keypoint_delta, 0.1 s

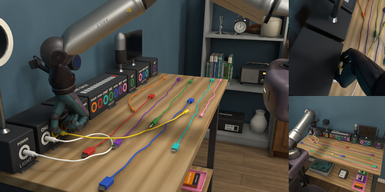R -229 365 737, -30 89 -35, 50 46 73, 0, tips 15 36 106, 19 56 108, 7 46 62, -10 43 55, -22 42 51. Base. Camera 1196, 0 32 95, 100 0 0

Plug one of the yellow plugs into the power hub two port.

R500500501499499500499499500t507520487i504481487m500500499r500500500l501500499 B500500500
